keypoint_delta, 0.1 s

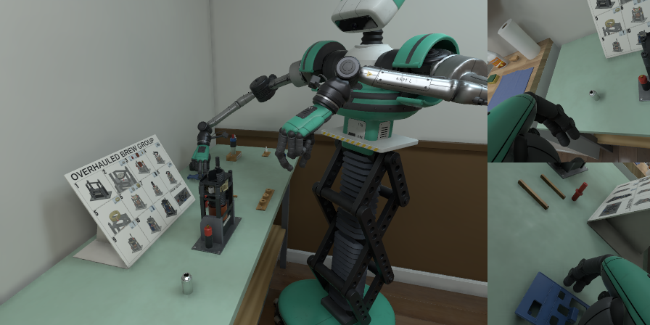R -187 530 1282, 1 100 0, -13 0 -99, 70, tips 15 4 124, 24 89 125, 7 89 125, -10 40 66, -22 39 59. L 115 238 637, 0 100 1, 95 -1 30, 20, tips 15 -30 124, 24 -64 125, 6 -64 126, -10 -41 66, -22 -39 60. Base. Camera 551, -1 35 94, 100 2 0

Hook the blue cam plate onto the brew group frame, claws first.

R500504500501501504500501495t500500500i500500500m500500500r500500500l500500500 L500500500505500501496500498t500500500i500500500l500500500 B500500500
